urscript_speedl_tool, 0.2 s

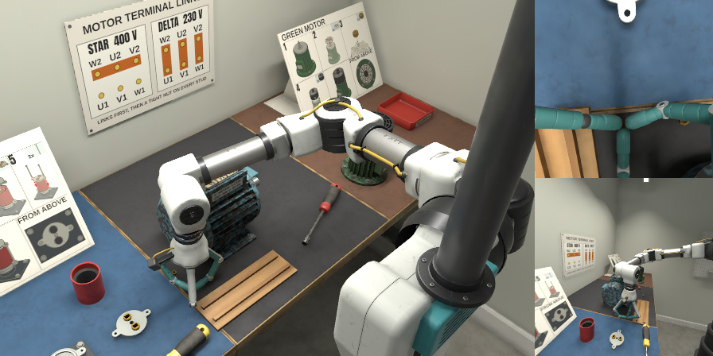R -120 968 718, 0 100 0, -16 0 99, 5, tips 0 -9 166, 8 4 167, -8 4 167. Base. Camera 947, 3 65 76, 100 -5 0

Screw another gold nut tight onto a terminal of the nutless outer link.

speedl(in_tool([-0.001, 0.001, -0.021, 0.00, 0.00, 0.00]), a=5)
rq_move(255)
set_thumb([0.000, 0.000, 0.000])
set_index([0.000, 0.000, 0.000])
set_middle([0.000, 0.000, 0.000])
set_base([0.000, 0.000, 0.00])
